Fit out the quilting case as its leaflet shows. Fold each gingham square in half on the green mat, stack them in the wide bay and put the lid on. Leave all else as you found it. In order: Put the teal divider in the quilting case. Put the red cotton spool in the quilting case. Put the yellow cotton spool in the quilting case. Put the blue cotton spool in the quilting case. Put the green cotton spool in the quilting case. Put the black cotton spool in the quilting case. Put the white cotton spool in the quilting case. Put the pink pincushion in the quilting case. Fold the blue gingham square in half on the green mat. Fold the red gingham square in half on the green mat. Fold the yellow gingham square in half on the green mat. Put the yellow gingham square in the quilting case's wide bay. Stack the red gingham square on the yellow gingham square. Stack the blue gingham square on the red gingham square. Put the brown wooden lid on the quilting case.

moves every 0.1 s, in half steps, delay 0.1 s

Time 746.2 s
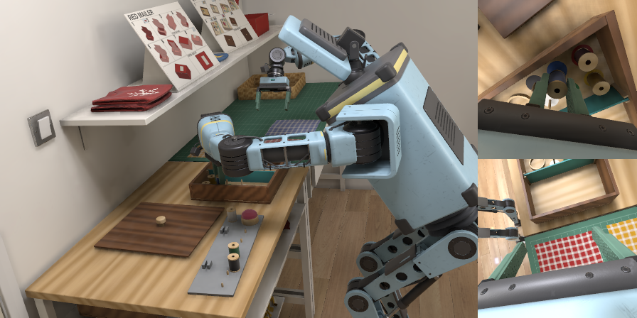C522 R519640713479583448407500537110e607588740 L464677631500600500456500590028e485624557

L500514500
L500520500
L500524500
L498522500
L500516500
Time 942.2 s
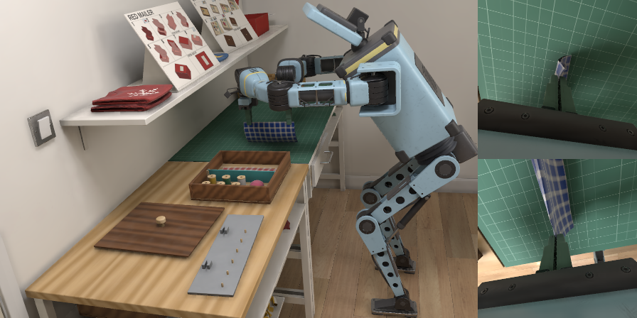C522 R537667742500600500531500595002e568621815 L494667755500600500531500595002e527619688

B500540501
B500540501
B501539500
B501538500
B500537500
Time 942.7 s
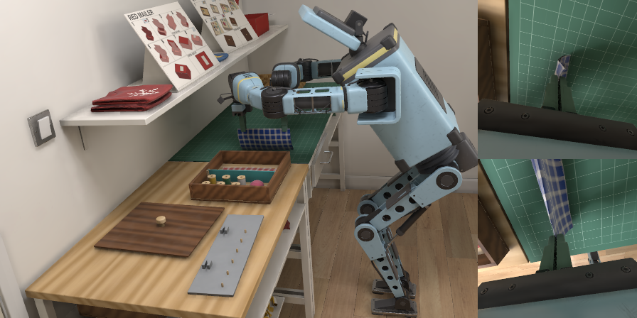C522 R530667722500600500531500595002e561621794 L487667734500600500531500595002e520619667

B500536500
B501535500
B501534500
B500533500
B500532500
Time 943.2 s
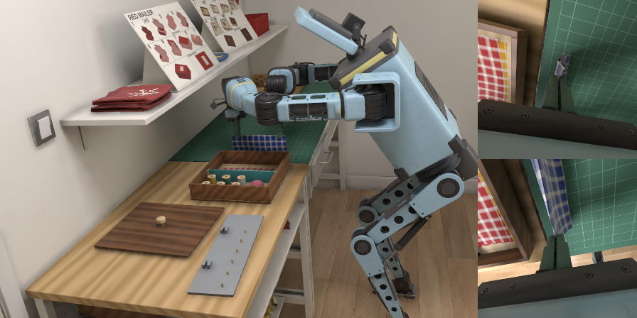C522 R524667703500600500531500595002e555621776 L481667716500600500531500595002e514619648

B500531500
B500529500
B500527500
B501525500
B501523500
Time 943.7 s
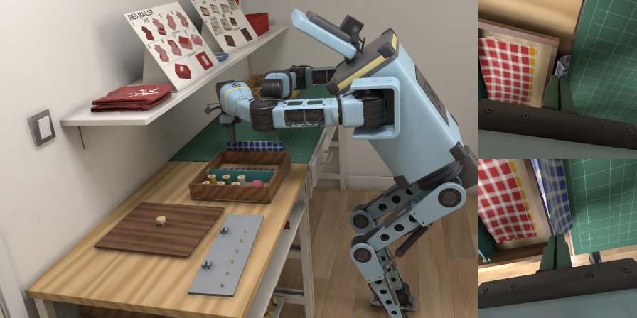C522 R519667688500600500531500595002e549621760 L476667701500600500531500595002e509619632

B500522500
B500520500
B500518500
B500516501
B500513500
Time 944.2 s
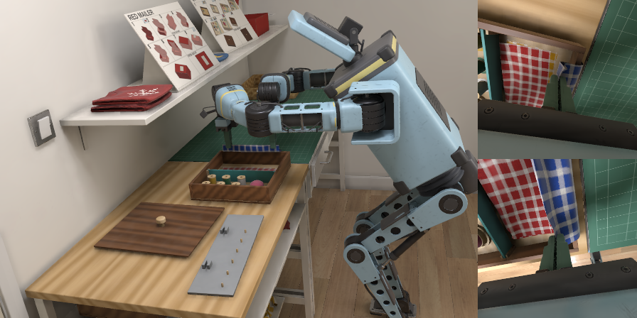C522 R516667677500600500531500595002e546621749 L472667690500600500531500595002e505619621

B500511500
B500509500
B500507500
B500505500
B500503500
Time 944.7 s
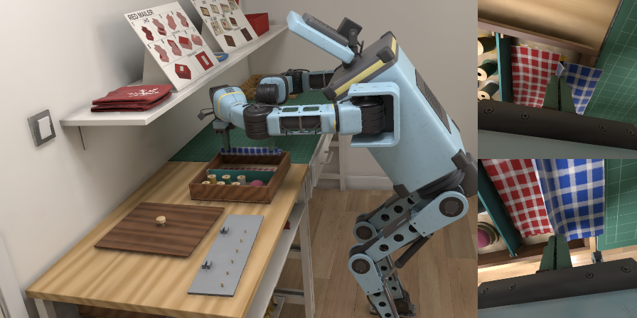C522 R514667672500600500531500595002e544621743 L471667685500600500531500595002e503619616

hold
hold
hold
hold
hold
R498508494 L498508494
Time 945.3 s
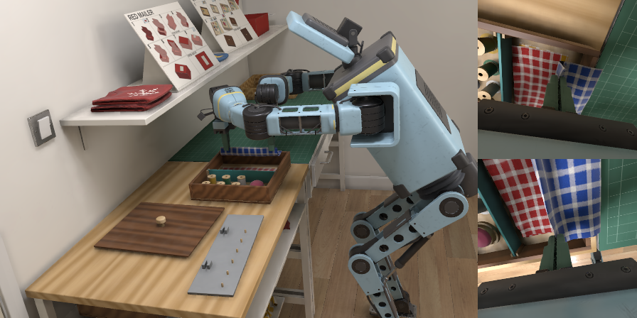C522 R514667672500600500531500595002e544621743 L471667685500600500531500595002e503619615

R495516486 L495516488
R493518482 L495520486
R493518482 L495520484
R492522479 L492522479
R490524471 L490522473
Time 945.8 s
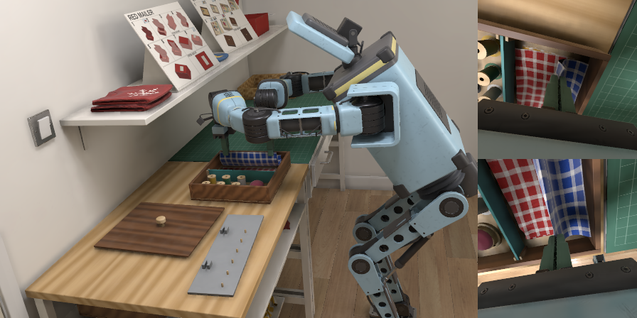C522 R512672668500600500531500595002e543623739 L469671681500600500531500595002e503621612

R489522467 L488522469
R489520467 L489520467
R492520473 L492520471
R492522477 L492522477
R493522481 L493524482
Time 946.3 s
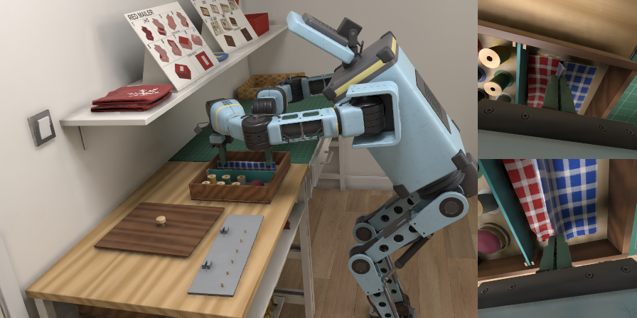C522 R510678660500600500531500595002e541626731 L467677673500600500531500595002e502624605

R495524482 L493524482
R495522484 L495522484
R495520486 L497520486
R497516490 L497516490
R499512492 L497512492
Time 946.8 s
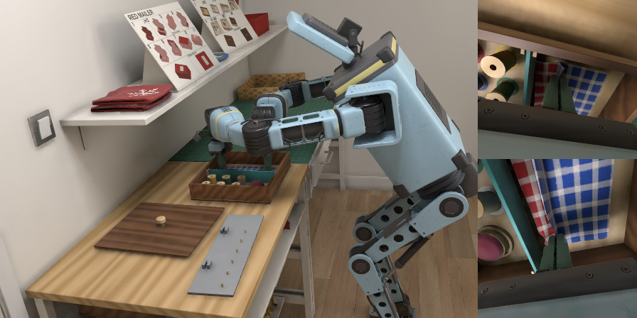C522 R508683656500600500531500595002e541629726 L465683669500600500531500595002e502627601

R500506496
hold
hold
R498496498 L498498496
R498492494500500500510 L497492492500500500510
R498492494500500500507 L498492494500500500507
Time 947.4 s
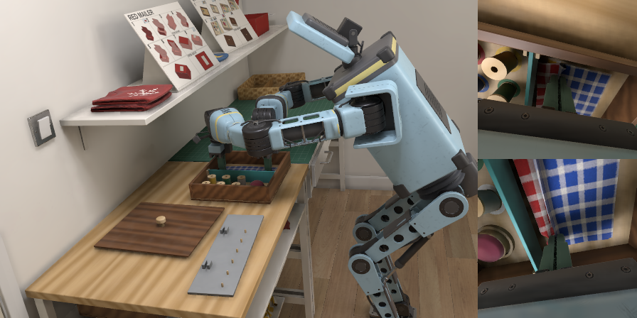C522 R508684655500600500531500595002e541630725 L465684668500600500531500595002e502628600

R498494496500500500512 L498494496500500500506
R498496498
R500498496500500500509 L500496498500498500510
R500498496 L500496498
R500496498500500500503 L498496498500500500504
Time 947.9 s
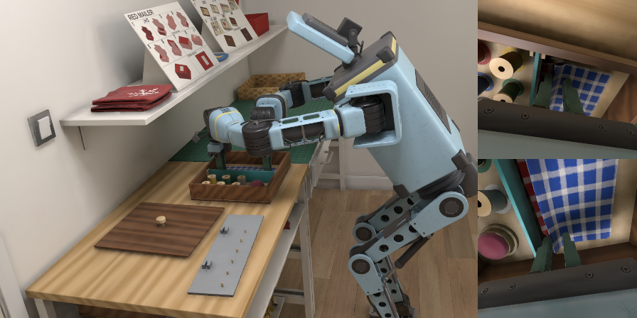C522 R508683654500600500531500595019e541629723 L465682667500600500531500595018e502627599

R500494498 L498496498
R500492498 L500492500
R500476502e498480502 L502474500
R502460506500500500504 L502458504500500500504
R505460512 L505460510
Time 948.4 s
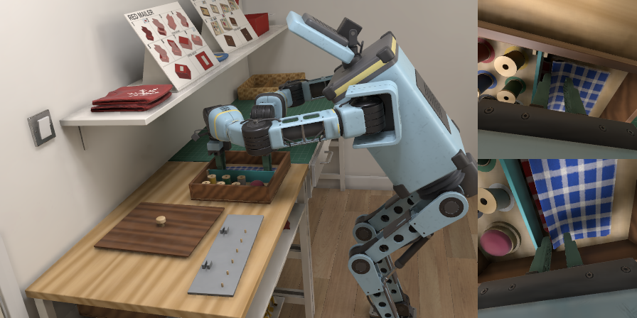C522 R508680653500600500531500595022e541627723 L465680667500600500531500595022e502626599

R509474515500500500504 L509474517500500500504
R509478519 L509480519
R510480521500500500504 L511480519500500500504
R509480519 L511480519
R509480517 L509480517
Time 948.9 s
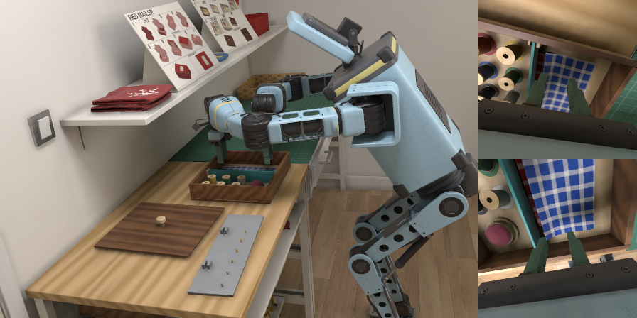C522 R510672658499600500531500595034e541623728 L467671671500600500530500595034e502622602

R507488510 L505488512
hold
hold
hold
hold
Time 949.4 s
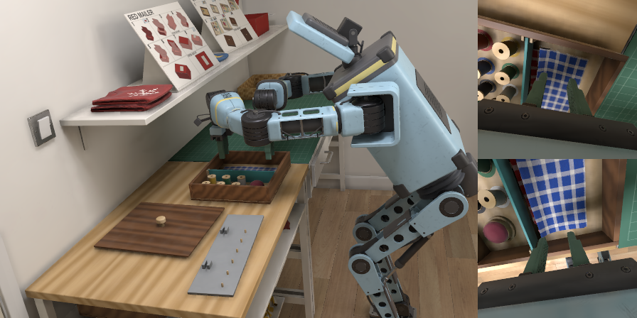C522 R511669660500600500531500595034e541622731 L468669673500600500530500595034e502621604

hold
R512494521500492500507
R528488546500484500517
R539484565500478500500e515490569
R548482577500474500511
R550480582502470500500
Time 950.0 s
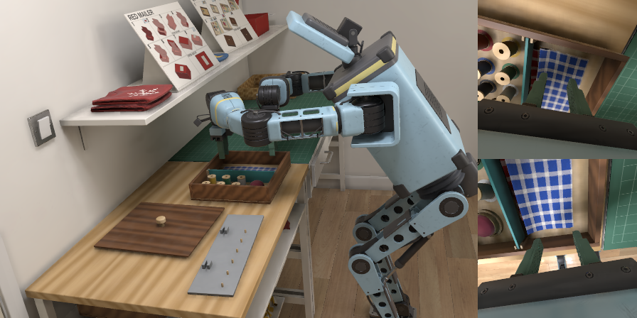C522 R516667668499600500521500598051e543622740 L468669673500600500530500595034e502621604

R550480582502470498511
R550482582500472498500
R550482582500472500510
R550482584502470500500e554472582
R550480582502470498511e560460580
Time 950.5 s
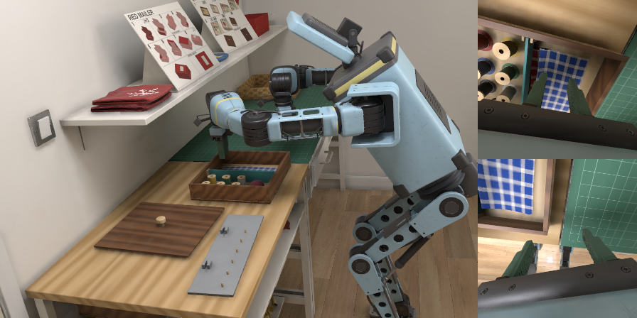C522 R530662691499600500494500600083e553621763 L468669673500600500530500595034e502621604

R550480582502470498500e566472575
R550482582502472500510
R550480582500472500500
R550482581500472498506
R539486565502476498500
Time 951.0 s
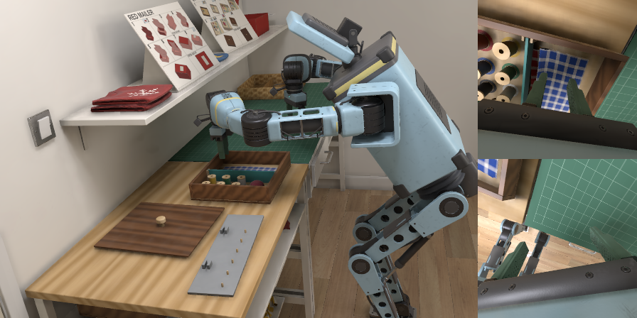C522 R543656714499600500466500594104e572615784 L468669673500600500530500595034e502621604

R527490546502484500500
R514494523
R504498506500498500500
hold
hold
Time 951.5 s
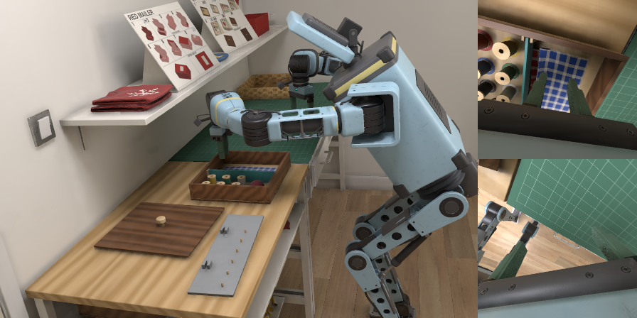C522 R550654724499600500454500589110e584615792 L468669673500600500530500595034e502621604

hold
hold
B500502500
B501506500
B503513500
B505520501
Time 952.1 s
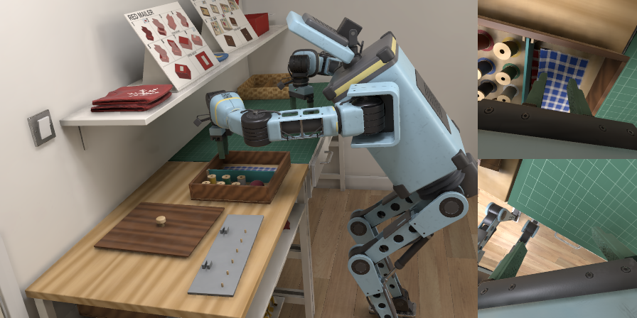C522 R550654723499600500454500589110e583615791 L468669672500600500530500595034e501621603

R498500498 B506526501
B506530501
B507532501
B507533501
B507533500
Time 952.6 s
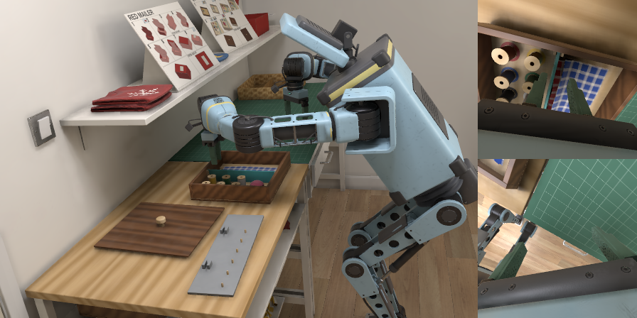C522 R542654710499600500454500589110e575615778 L460669659500600500530500595034e494621590

B507532500
B507529501
B506525501
B504520501
B502513500
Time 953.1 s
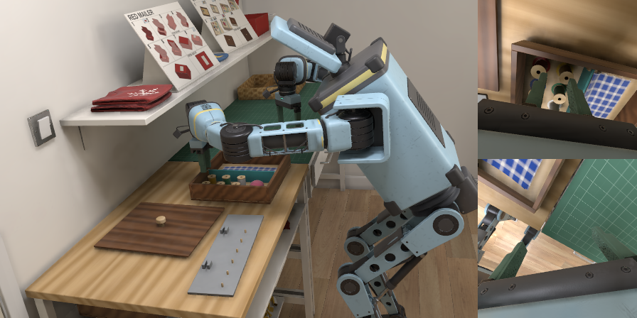C522 R533654695500600500454500589110e566615763 L451669644500600500530500595034e486621575

B501506500
R502500502500500500500
R500500502
hold
hold
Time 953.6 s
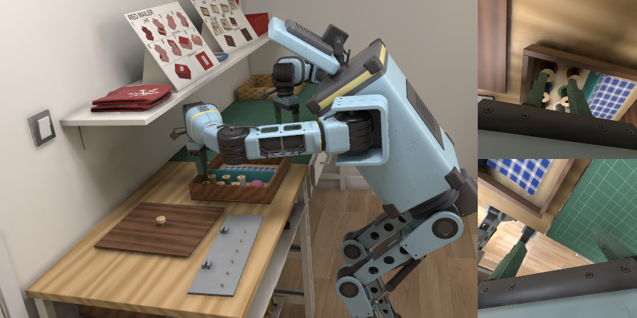C522 R531654692500600500454500589110e564615760 L450669641500600500530500595034e484621572

L493502488500490500500
L486504475500480500503
L479504463500472500500
L475504456500468500504
L473506454500464500500
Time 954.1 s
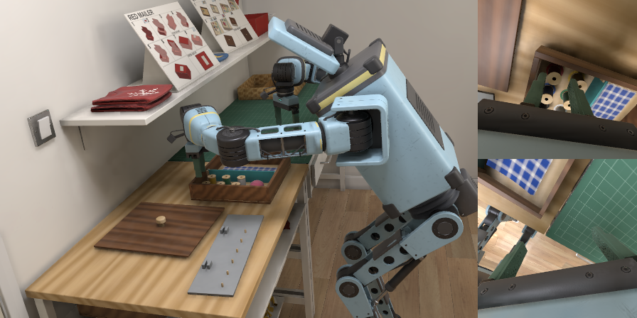C522 R531654692500600500454500589110e564615760 L447669636499600500517500599037e484621568

L473506454500464500500
L473506454500464500500
L473506452500464500504
L475506454500464500500
L475506454500462500500
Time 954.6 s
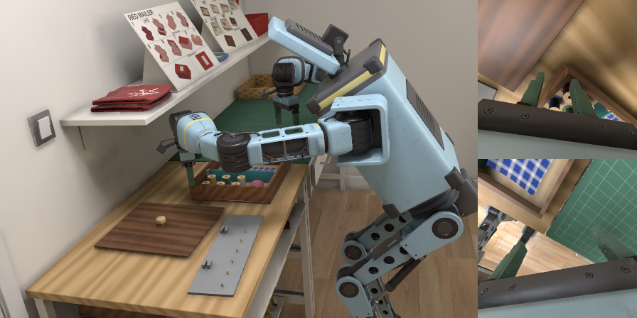C522 R531654692500600500454500589110e564615760 L440671623499600500483500599043e484622560

L473506454500464500500
L473506454502464500503
L473508454500464500500
L473508454500464500500
L473506454500464500500
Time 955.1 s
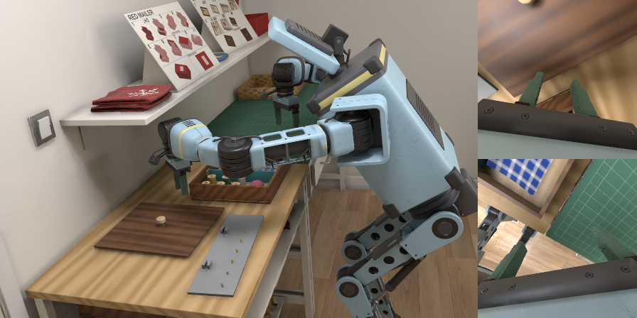C522 R531654692500600500454500589110e564615760 L433673610500600500450500587046e485623553

L473504452500464500504
L475506454500464500500
L475506454500464500500
L473506454500464500500
L473506454500464500504
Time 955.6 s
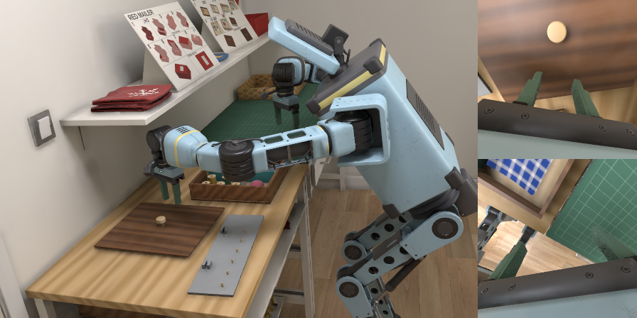C522 R531654692500600500454500589110e564615760 L426675597500600500424500565050e486624549

L473506454500464500500
L475504454500464500500
L479504463500472500500
L484504475500480500500
L491502489500490500500
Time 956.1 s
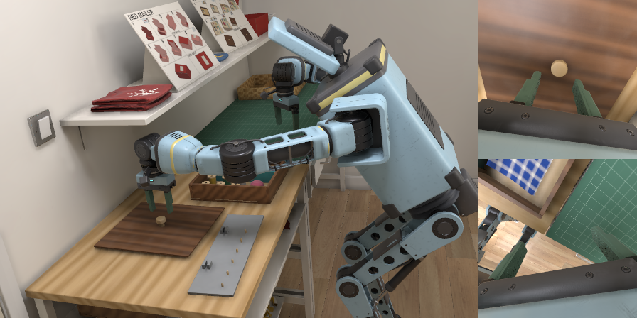C522 R531654692500600500454500589110e564615760 L419676585500600500407500537054e486624547

L498500496
L500500500
hold
L500502500
L500512500
L500526500
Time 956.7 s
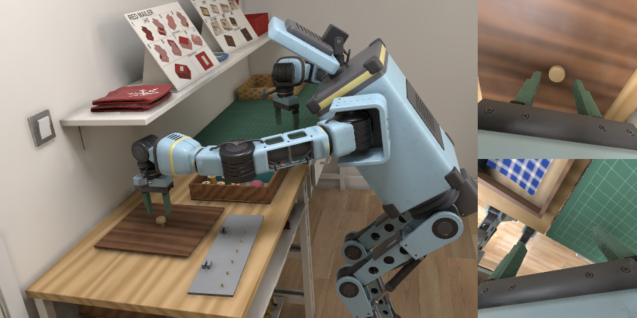C522 R531654692500600500454500589110e564615760 L418677583500600500405500533054e486624548

L502538498
L502544498
L500538498
L500528500
L500512500
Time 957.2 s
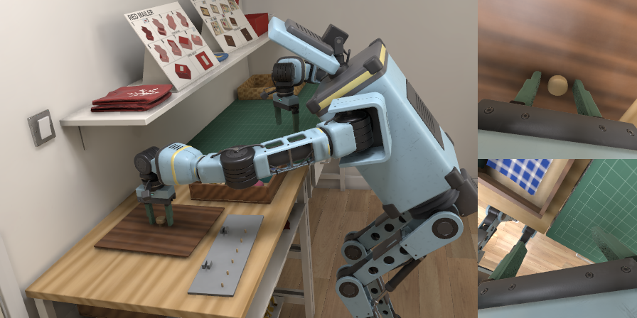C522 R531654692500600500454500589110e564615760 L418686583500600500405500533054e487628548

hold
hold
L500500500500500500460
L500500500500500500460
L500500500500500500460
L500500500500500500460
